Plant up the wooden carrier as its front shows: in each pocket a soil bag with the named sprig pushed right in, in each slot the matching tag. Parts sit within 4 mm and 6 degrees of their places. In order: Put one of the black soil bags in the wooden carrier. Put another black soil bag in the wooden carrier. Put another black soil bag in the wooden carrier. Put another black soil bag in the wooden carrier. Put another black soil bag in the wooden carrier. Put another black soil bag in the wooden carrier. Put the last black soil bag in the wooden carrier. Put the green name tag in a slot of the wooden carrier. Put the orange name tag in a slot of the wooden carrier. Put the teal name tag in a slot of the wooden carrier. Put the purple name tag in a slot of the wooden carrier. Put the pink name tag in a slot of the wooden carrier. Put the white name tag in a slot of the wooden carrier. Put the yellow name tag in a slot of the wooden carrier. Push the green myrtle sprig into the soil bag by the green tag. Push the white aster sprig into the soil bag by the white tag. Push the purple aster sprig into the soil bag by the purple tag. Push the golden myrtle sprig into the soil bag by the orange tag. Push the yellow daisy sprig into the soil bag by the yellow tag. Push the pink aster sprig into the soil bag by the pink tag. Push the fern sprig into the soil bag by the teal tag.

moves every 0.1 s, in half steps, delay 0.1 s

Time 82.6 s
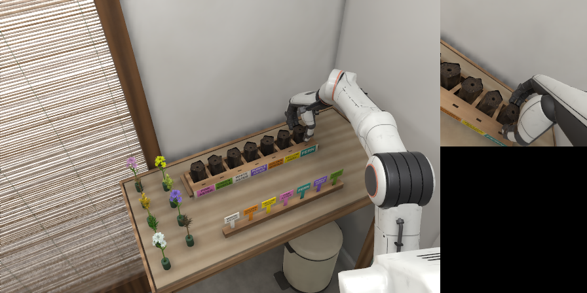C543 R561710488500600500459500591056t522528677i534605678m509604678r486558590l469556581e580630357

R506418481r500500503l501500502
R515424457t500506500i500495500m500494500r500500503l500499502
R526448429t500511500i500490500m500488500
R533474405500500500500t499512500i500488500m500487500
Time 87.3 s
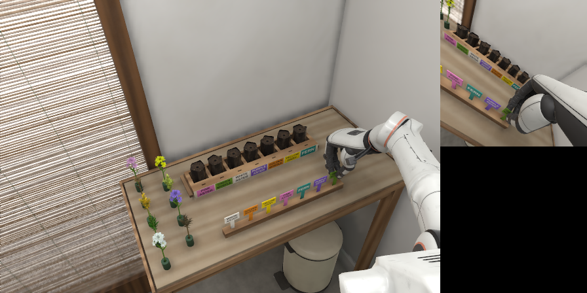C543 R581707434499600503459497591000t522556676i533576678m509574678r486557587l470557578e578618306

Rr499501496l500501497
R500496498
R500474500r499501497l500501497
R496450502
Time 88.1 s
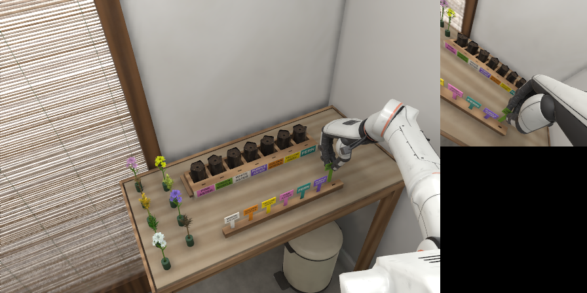C543 R574697435500600503458497591000t522556676i533576677m510573678r486559581l469559572e578619304

R392494510502496502500r500502499
R394496510502496502500
R392496508504496502500
R394494508504494502500
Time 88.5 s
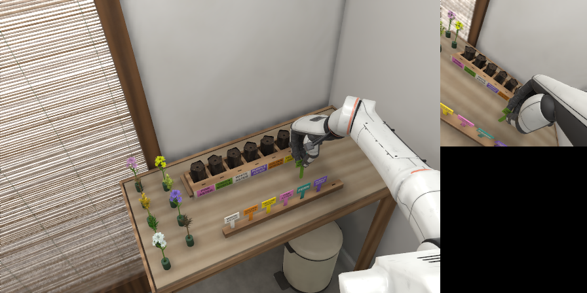C543 R551695437499600503456497590000t522556676i533576677m510573678r486561579l469560572e580618305

R392494510
R392496510502496502500
R392496510504494502500
R392494510
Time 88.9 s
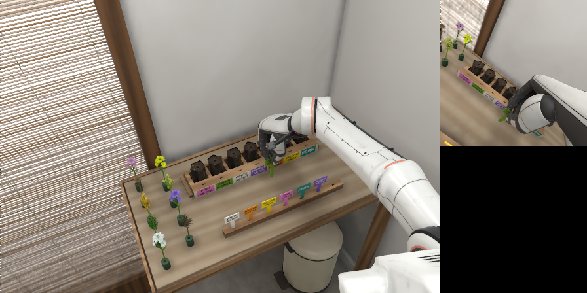C543 R528694439499600504453496588000t522556676i533576677m510573678r486561579l469560572e580618312

R394494508502496504500
R396494508502496504500
R404496509504496502500
R419502507504496502500
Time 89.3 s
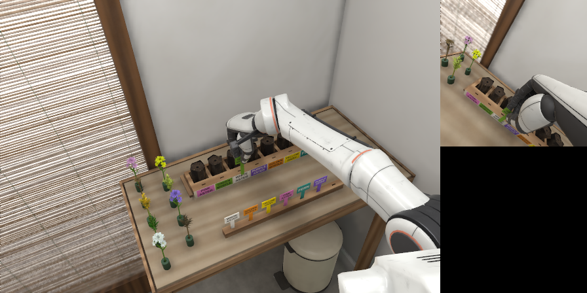C543 R505693442498600505451495587000t522556676i533576677m510573678r486561579l469560572e575619321

R443508504
R465514504
R486510502
hold
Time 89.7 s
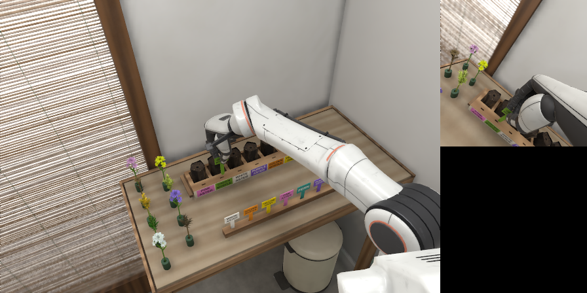C543 R491694443498600507449493586000t522556676i533576677m510573678r486561579l469560572e570620327

hold
hold
hold
hold
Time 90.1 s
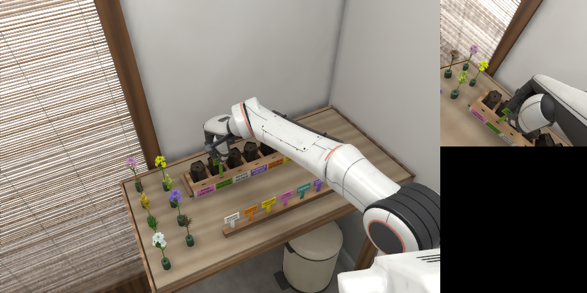C543 R490695443497600507449493586000t522556676i533576677m510573678r486561579l469560572e570620327

R504498498
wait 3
R502500498
R502504500
R502508500
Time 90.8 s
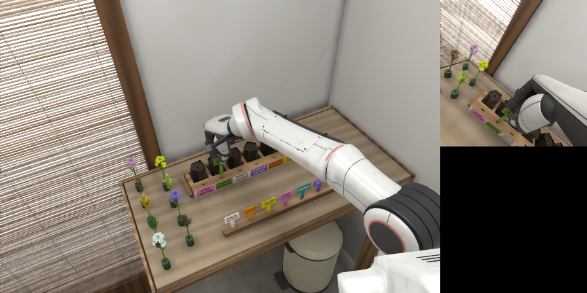C543 R490695443497600507449493586000t522556676i533576677m510573678r486561579l469560572e570620327

R502508498
R502506498
R502506498
R502508498
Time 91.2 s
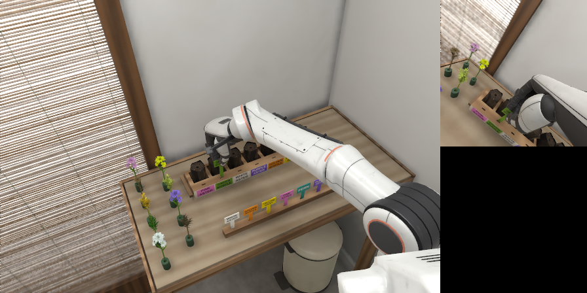C543 R490697443497600507449493586000t522556676i533576677m510573678r486561579l469560572e570620327

R502510498
R502510498
R502510498
R502510498
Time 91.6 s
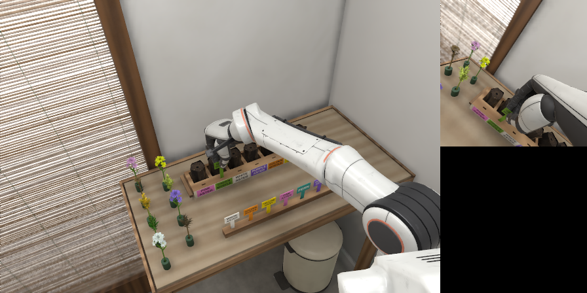C543 R490700443497600507449493586000t522556676i533576677m510573678r486561579l469560572e570620328

R502510498502500500500
R502508498
R502508498502500502500
R502510498
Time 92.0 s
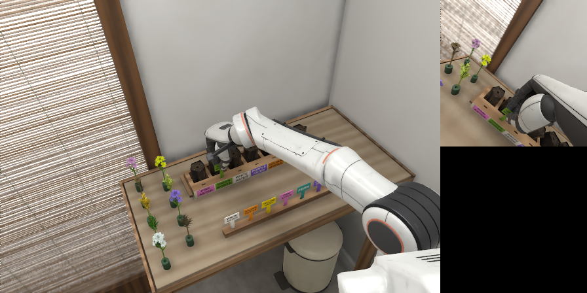C543 R490702443497600508449492586000t522556676i533576677m510573678r486561579l469560572e569620328

R502510498502500500500
R502510496502500500500
hold
R502500498
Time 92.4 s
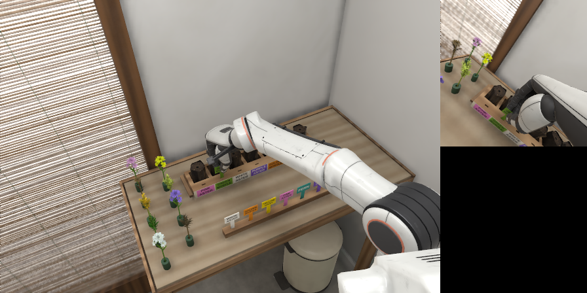C543 R490705443497600509449491586000t522556676i533576677m510573678r486561579l469560572e570620327

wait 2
Rt500509497i499497499m499495498
Rt500504499i500499500m499498499
Rt500499500i500501500m501500500
Rm501501500
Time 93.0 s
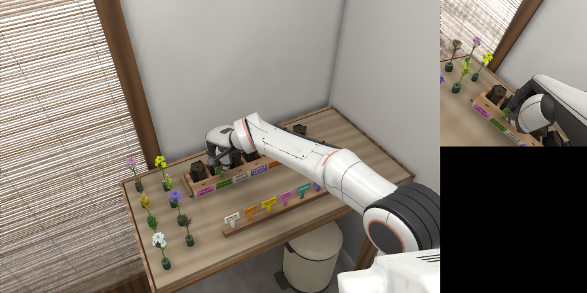C543 R490705443497600509449491586000t522556676i533577678m509574678r486561579l469560572e570620327

Rt500498500i500501500m500502500
Rt500498500i500502500m500503500
Rt500498500i500502500
Rm500504500r500499502l500499502
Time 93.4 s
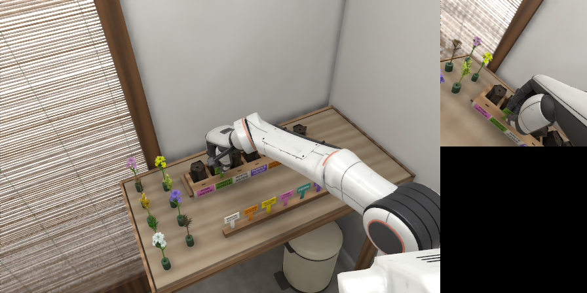C543 R490705443497600509449491586003t522553676i534578678m510576678r486561579l469560572e570620327

Ri500501500m499504500r500500505l501496504
R502480500i500501500r500498505l500498506
R502454498i500501500r500497509l501499504
R515450476500502500500l501499507
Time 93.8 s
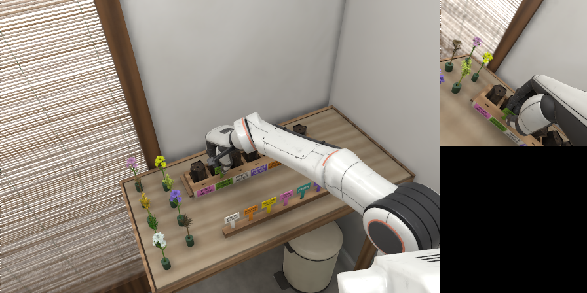C543 R490704443497600509449491586007t522552676i534580678m509581678r486560584l469556576e570620327

R533466443498504500500t500498501i500502501m500502500r499501505l501499506
R545484419496506500500t500496500i500504500m500504499r500500503l501499505
R551494409494508497500t500497500m500503500
R551502405494508497500i500502500
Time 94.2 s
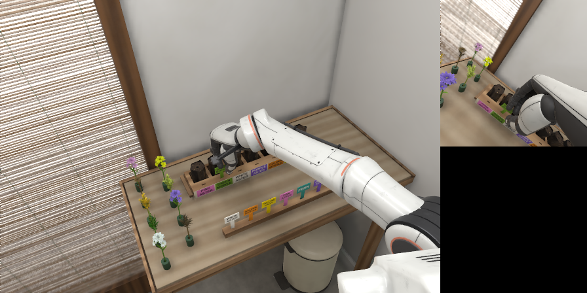C543 R496696433496600508452491587011t521550677i534582678m509583678r486558592l470555584e577618317

R551504403492508497500r500499501
R548506411492508497500
R543508420492506497500
R533514439494504497500
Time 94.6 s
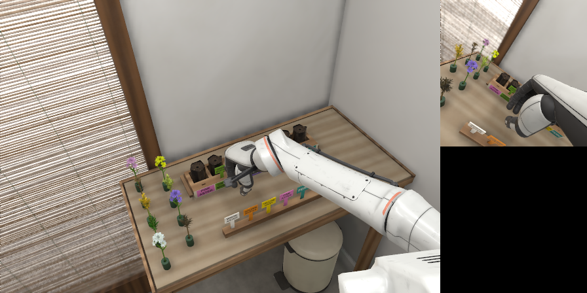C543 R506697413497600505457494590015t521549676i534584678m509585678r486557594l470555585e589620300

R523518458
R513514477
R505506493496500498500
R502502500
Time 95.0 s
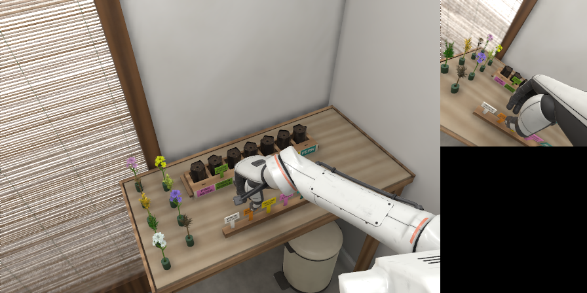C543 R512700403498600504459496591015t521549676i534584678m509585678r486557594l470555585e595622292

hold
hold
hold
hold
R500500500
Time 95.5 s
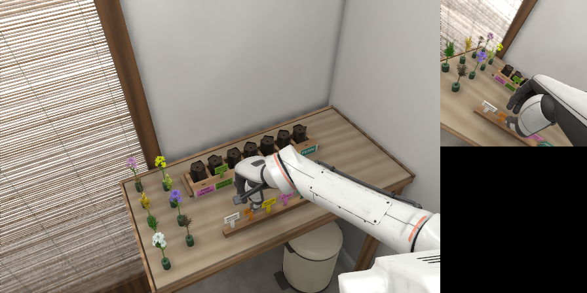C543 R512700403499600502459498591015t521549676i534584678m509585678r486557594l470555585e595622293

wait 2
R500514500
R502530502
R502534502
R502524500
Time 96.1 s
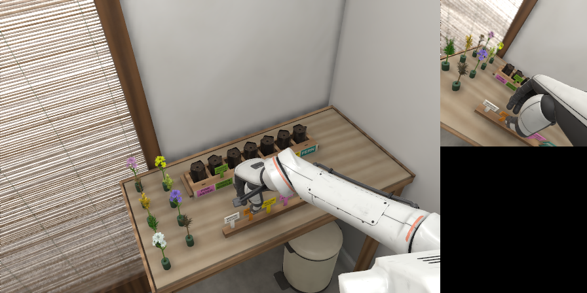C543 R512703403499600502459498591015t521549676i534584678m509585678r486557594l470555585e594621294

R502514498
R500504500
hold
Rt500503500i500497500m500497500
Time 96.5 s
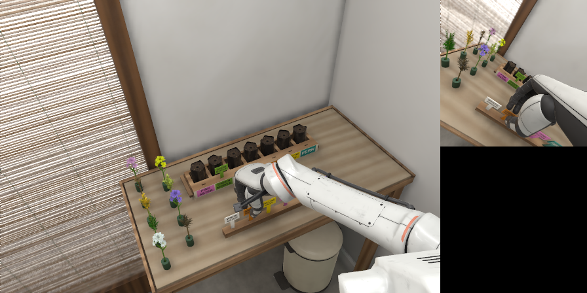C543 R512707403499600502459498591015t521549676i534584678m509585678r486557594l470555585e594621294

Rt500505500i500495500m500495500
Ri500494500m500495500
Rt500504500i500494500m500494500
Rt500504500i500494500m500494500
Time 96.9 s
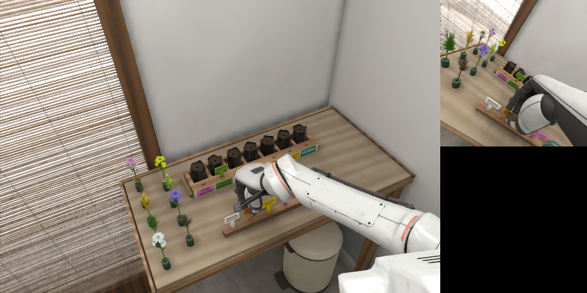C543 R512707403499600502459498591005t522553677i534579678m509579678r486557594l470555585e594621295

Rt500504500i500495500m500495500
Rt500501499i500498499m500499499
Rt500505498i499498498m500498498r500500499l500501499
R502500500t501510496i499496498m499496497r500500496l501500496
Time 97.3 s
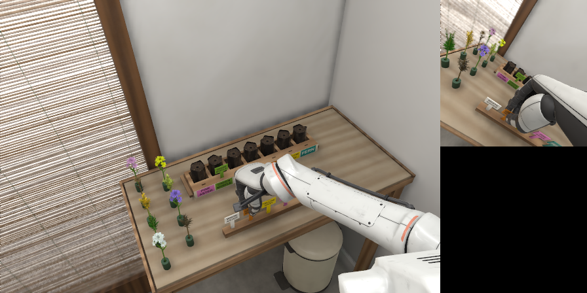C543 R512707403499600502459498591000t522554677i534575678m509576678r486557594l470555585e594621295

Rt501511496i499495498r500500496l501501496
Rt501510497m500495498r500500496l501501496
R502494500r500500496l501501496
R500474500r500500496
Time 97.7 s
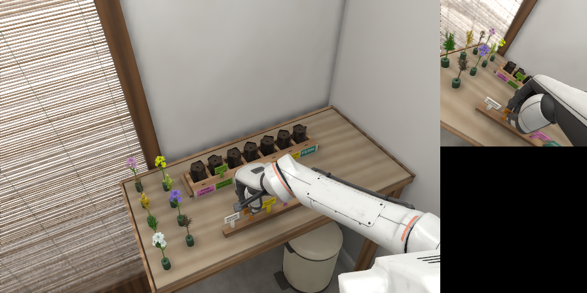C543 R512707403499600502459498591000t522556676i534575678m509575678r486557589l470556580e594621294

R502454504r500501496l500501497
R511448527r499501496l500500497
R522456555r499501496l500501497
R529472578500500502500
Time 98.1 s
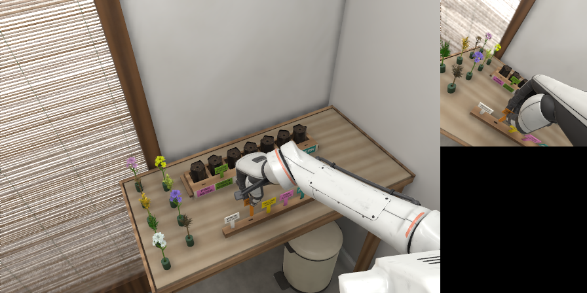C543 R513698407499600502459497591000t522556676i534574678m509575678r486557583l470557575e593621294

R536486591502500502500r500502498l500501498
R539494597504500502500
R539494599r500502498l500501499
R539492597504500500500
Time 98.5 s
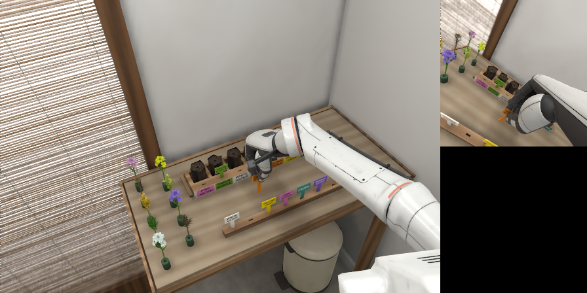C543 R521695427498600503459497591000t522556676i534574678m510575678r486559581l469558573e584619302

R541492597506500501500r499502499
R539492597
R538494595504500502500
R534496586504500502500
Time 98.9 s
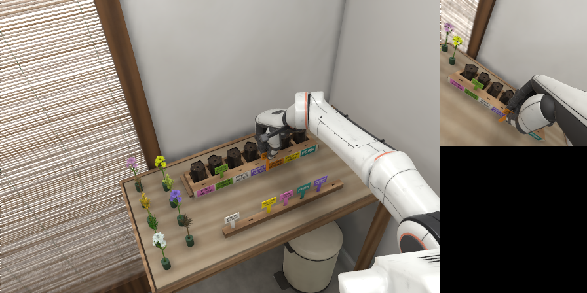C543 R529693448497600504458495591000t522556676i534574678m510575678r486561580l469559573e578618316

R530500574
R522506553
R513512532
R507510513
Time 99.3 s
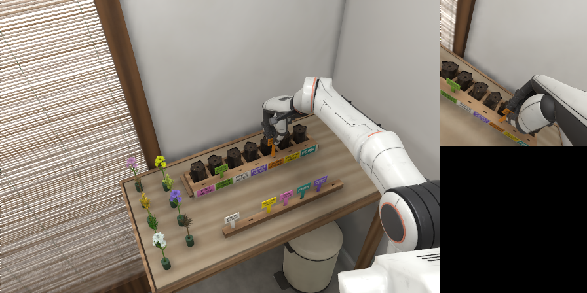C543 R535694462496600504458494591000t522556676i534574678m510575678r485561580l469559573e576620330

R502502502504500500500
hold
hold
hold
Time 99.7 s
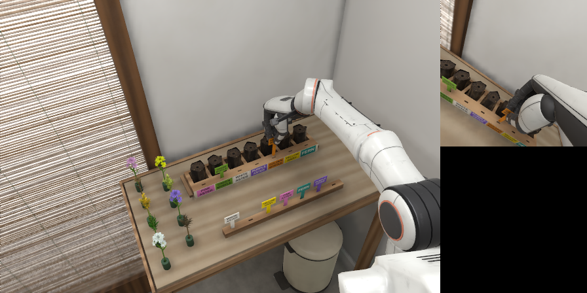C543 R535695463496600506458493590000t522556676i534574678m509575678r485561580l469559573e576620331

hold
hold
R500498496
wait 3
R502500500
R504504502
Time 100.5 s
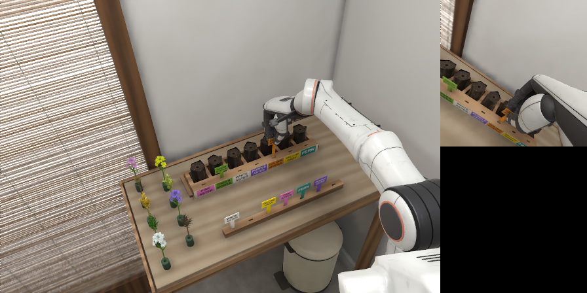C543 R535695463496600506458493590000t522556676i534574678m509575678r485561580l469559573e576620330

R506508503
R506508503
R504508502
R502506500
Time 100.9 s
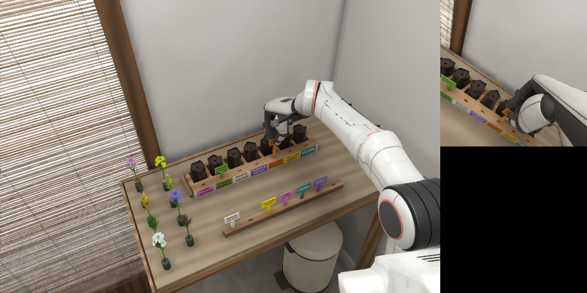C543 R536697464496600506458493590000t522556676i534574678m509575678r485561580l469559573e576620331

R500506498
R500508498t502510497
R500510498
R500510498
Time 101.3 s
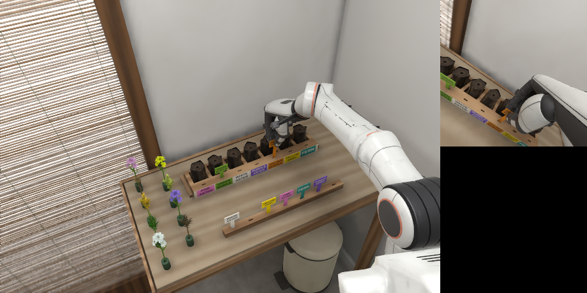C543 R536699464496600506458493590000t522556676i534575678m510575678r485561580l469559573e576620332

R502508498502500500500
R502510498
R502510496
R502510496502500500500
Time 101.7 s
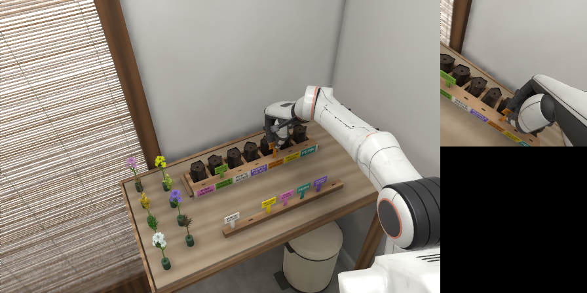C543 R536701464496600507458492590000t522556676i534575678m510575678r485561580l469559573e576620332

R502508498
R500510496502500502500
R500510496502500502500
R502510496
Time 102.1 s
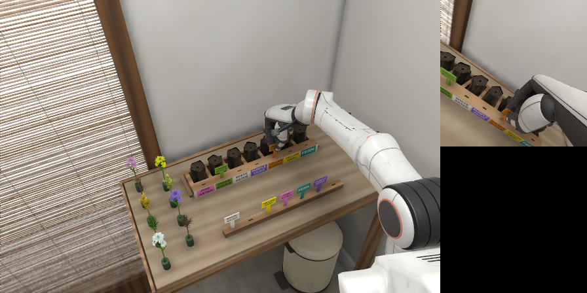C543 R536704464495600508458491590000t522556676i534575678m510575678r485561580l469559573e576620332

R502506498502500500500
hold
hold
Rt501508498i499497499m499496498
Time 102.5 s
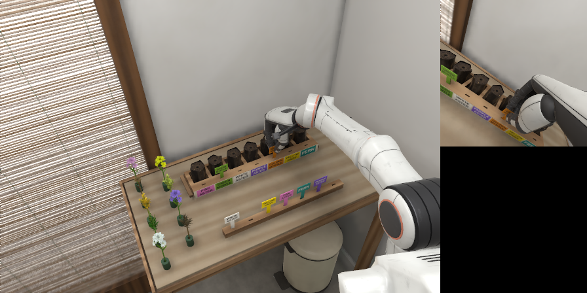C543 R536705464495599509458490590000t522556676i534575678m510575678r485561580l469559573e576620331

Rt501503499i500499499m500498499
Rt500499500i500501500m500501500
Rt500499500i500501500
Rt500498500i500501500m500502500
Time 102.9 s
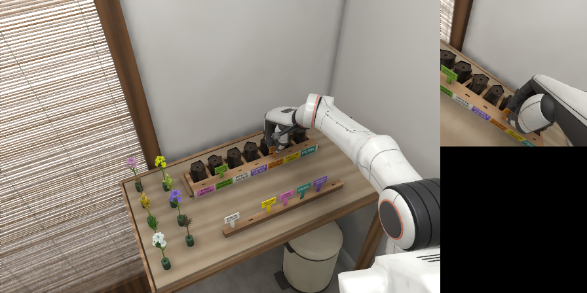C543 R536705464495599509458490590000t522555676i534576678m509576678r485561580l469559573e576620331

Rt500498500i500502500m500503500
Rt500498500i500502500
Ri500504500m500504500r500498503l501498503
R502496498r501496505l501496504
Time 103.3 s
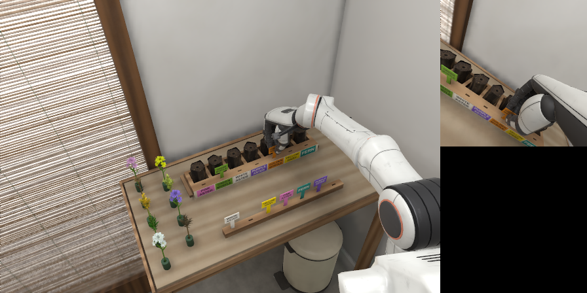C543 R536705464495599509458490590005t522552676i534578678m509579678r485561580l469559573e576620331

R500476498r500498509l501498507
R502452496r500499507l500499505
R514448469i499500500r500499505l500500503
R526464434498502498500t499497500i499503500m499502500r500500503l501500502
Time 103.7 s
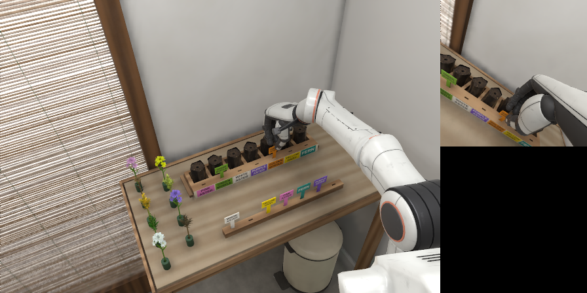C543 R537699463495599509458490590008t522552676i534581678m509582678r486557589l469556580e576620330

R534484409496502498500t499496500i500504500m499503500r500500503l501500502
R539496402494500497500r500500503l501500503
R542504400492500497500
R540506400492500497500l500500502
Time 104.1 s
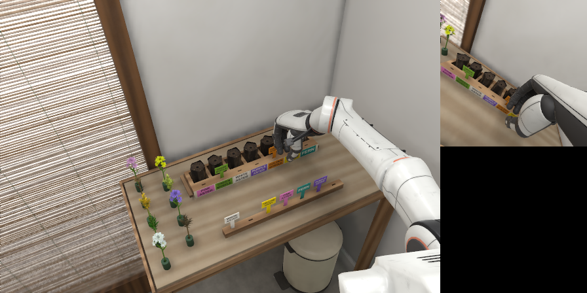C543 R544696444496600507459492591015t521548676i534585678m509584678r486557593l470555583e579618313

R537506408492500497500
R534508417493500495500
R523514440
R517516460
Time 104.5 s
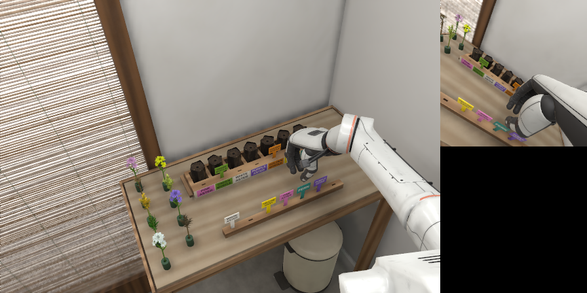C543 R551698425498600504459495591015t521548676i534585678m509585678r486557594l469555584e581620294

R510512479
hold
R500502500
R500500500498500500500
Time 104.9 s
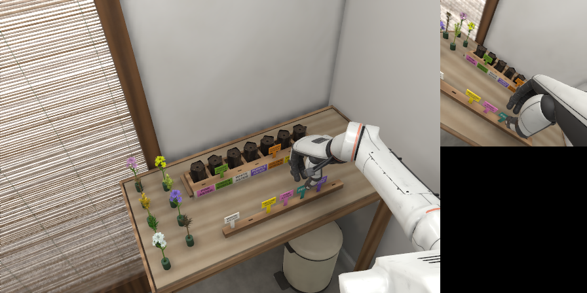C543 R553700421499600503459497591015t521548676i534585678m509585678r486557594l469555584e582621289

R500502500
R502514502
R504528502
R504532502
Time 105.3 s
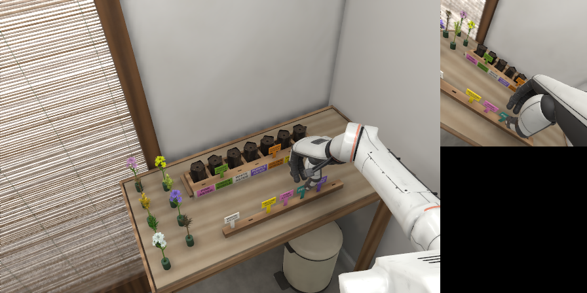C543 R553702421499600502459497591015t521548676i534585678m509585678r486557594l469555584e582621290

R502526502
R500514500
hold
hold
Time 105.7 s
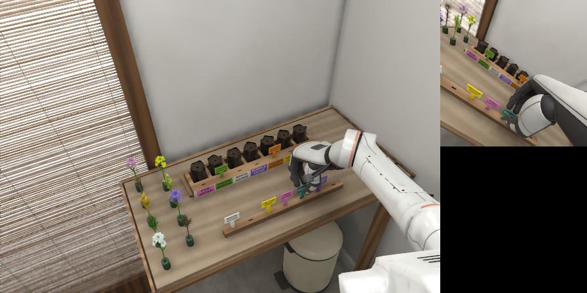C543 R553707422499600502459497591015t521548676i534585678m509585678r486557594l469555584e581621292

Rt500501500i500499500m500498500
R502500500t500504500i500496500m500495500
hold
Rt500504500i500496500m500495500
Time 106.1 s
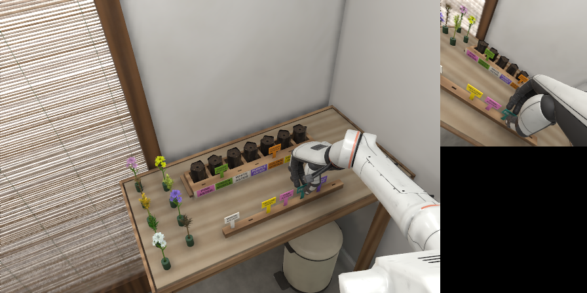C543 R553707422499600502459497591010t521551676i534582678m509581678r486557594l469555584e581621291

Rt500503500i500496500m500495500
Rt500503500i500496500m500495500
Rt500503500i500495500m500496500
Rt500504500i500495500
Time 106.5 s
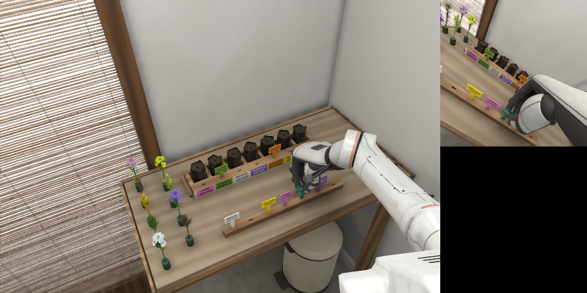C543 R553707422499600502459497591001t521554676i534578678m509575678r486557594l469555584e581621291

Rt500502499i499499499m500499499
R500500500t501507498i499499499m500497498r500501497l501500497
Rt501511496i498498498m500495497r500500496l501501496
Ri499496498r500500496
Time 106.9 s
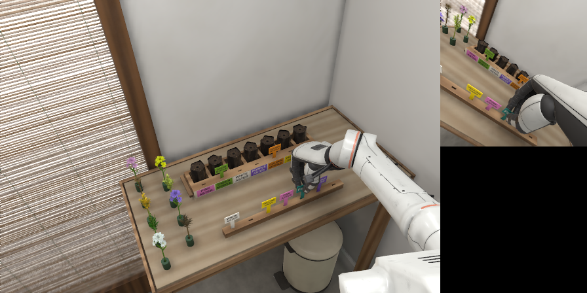C543 R553707422499600502459497591000t521556676i534577678m509575678r486557592l470556583e581621291

Ri499495498m500494497r500500496l501501496
Rr500500496
Rr500501496l501501497
Rr500501496l500501497
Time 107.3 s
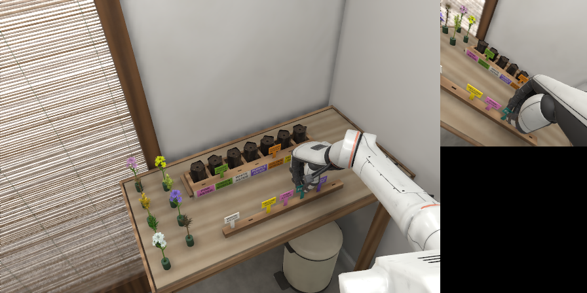C543 R553707422499600503459497591000t521556676i534576677m510574678r486557587l470557578e581621291

hold
Rr499501496l500501497
R500500502
Rr499501497l500501498
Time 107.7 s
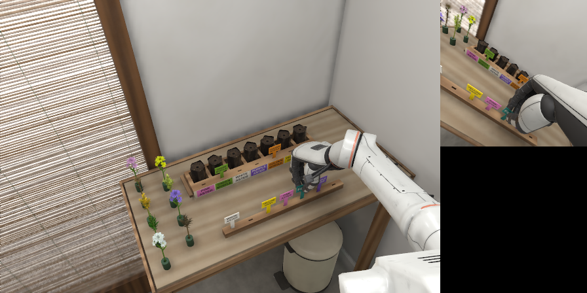C543 R553707422499600503459497591000t521556676i534576677m510574678r486558582l470558574e581621291

hold
Rr500502498l500501499
hold
R502488500
R500464500
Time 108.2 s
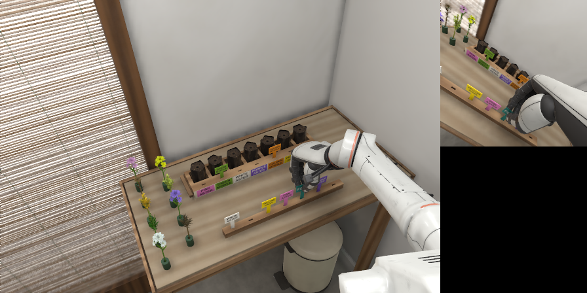C543 R553707422499600502459497591000t521556676i534576677m510574678r486560580l469560572e581621292

R502448514
R511448546500498500500
R517464576500496502500
R523480597502494502500
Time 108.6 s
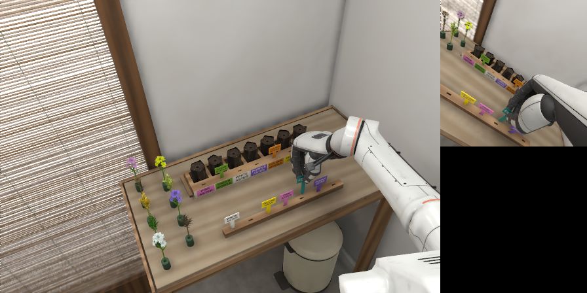C543 R554698426499600503459497591000t521556676i534576677m510574678r486560579l469560572e581620294

R524490605502494500500
R526492608504494500500
R526492608506494503500
R526492606506494503500
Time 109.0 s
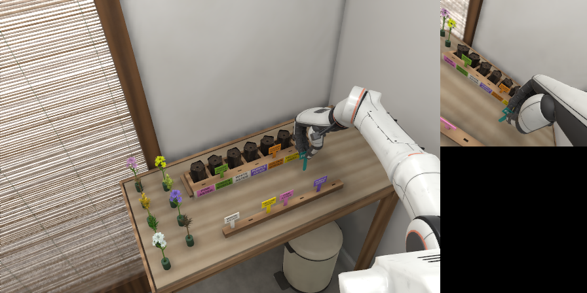C543 R559695448498600503454497589000t521556676i534576677m510574678r486560579l469560572e580618316

R525494601506494503500
R522496591
R518500574504496500500
R512508550
